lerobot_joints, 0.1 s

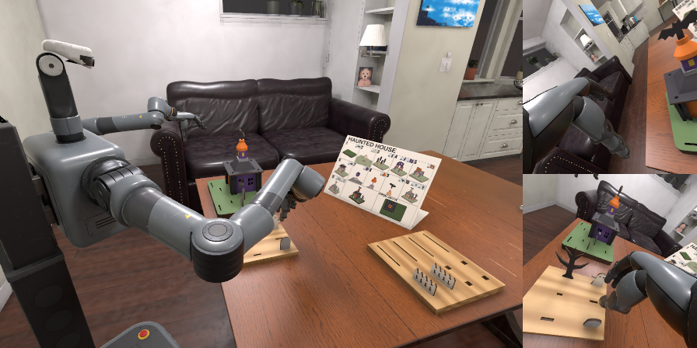R joints 3 84 0 108 115 -60 -29, 509 -348 150, -6 22 -97, 70 70 12, 26, tips 17 26 124, 25 68 125, 6 68 124, -13 40 67. L joints 32 81 -27 122 43 -58 56, 628 289 272, 34 0 -94, -94 0 -34, 96, tips 17 13 122, 29 -106 123, 6 -107 125, -18 -107 121. Torso joints 588. Base. Camera -152 -847 673, 68 61 -42, 67 -74 1
{"right_j1.pos": 3.4, "right_j2.pos": 83.5, "right_j3.pos": -0.5, "right_j4.pos": 108.4, "right_j5.pos": 115.0, "right_j6.pos": -60.4, "right_j7.pos": -29.4, "right_grip.pos": 27, "right_thumb_x.pos": 17.0, "right_thumb_y.pos": 25.5, "right_thumb_z.pos": 124.0, "right_index_x.pos": 25.5, "right_index_y.pos": 68.4, "right_index_z.pos": 125.0, "right_middle_x.pos": 5.6, "right_middle_y.pos": 67.9, "right_middle_z.pos": 124.1, "right_ring_x.pos": -13.1, "right_ring_y.pos": 40.2, "right_ring_z.pos": 66.6, "left_j1.pos": 32.2, "left_j2.pos": 80.9, "left_j3.pos": -26.6, "left_j4.pos": 122.4, "left_j5.pos": 43.1, "left_j6.pos": -58.4, "left_j7.pos": 56.3, "left_grip.pos": 100, "left_thumb_x.pos": 16.9, "left_thumb_y.pos": 12.7, "left_thumb_z.pos": 122.0, "left_index_x.pos": 29.1, "left_index_y.pos": -106.0, "left_index_z.pos": 123.5, "left_middle_x.pos": 5.6, "left_middle_y.pos": -106.9, "left_middle_z.pos": 124.6, "left_ring_x.pos": -18.0, "left_ring_y.pos": -107.0, "left_ring_z.pos": 121.0, "t1.pos": 587.7, "forward.pos": 0.0, "left.pos": 0.0, "turn_left.pos": 0.0}

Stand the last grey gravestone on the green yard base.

{"right_j1.pos": 9.4, "right_j2.pos": 78.9, "right_j3.pos": -4.3, "right_j4.pos": 99.6, "right_j5.pos": 117.5, "right_j6.pos": -71.7, "right_j7.pos": -41.0, "right_grip.pos": 28, "right_thumb_x.pos": 17.1, "right_thumb_y.pos": 25.5, "right_thumb_z.pos": 124.0, "right_index_x.pos": 25.4, "right_index_y.pos": 68.4, "right_index_z.pos": 125.0, "right_middle_x.pos": 5.6, "right_middle_y.pos": 68.5, "right_middle_z.pos": 124.0, "right_ring_x.pos": -13.3, "right_ring_y.pos": 40.1, "right_ring_z.pos": 65.9, "left_j1.pos": 32.4, "left_j2.pos": 80.8, "left_j3.pos": -26.7, "left_j4.pos": 122.4, "left_j5.pos": 43.1, "left_j6.pos": -58.5, "left_j7.pos": 56.3, "left_grip.pos": 100, "left_thumb_x.pos": 16.9, "left_thumb_y.pos": 12.7, "left_thumb_z.pos": 122.0, "left_index_x.pos": 29.1, "left_index_y.pos": -106.0, "left_index_z.pos": 123.5, "left_middle_x.pos": 5.6, "left_middle_y.pos": -106.9, "left_middle_z.pos": 124.6, "left_ring_x.pos": -18.0, "left_ring_y.pos": -107.0, "left_ring_z.pos": 121.0, "t1.pos": 587.7, "forward.pos": 0.0, "left.pos": -0.1, "turn_left.pos": 0.0}
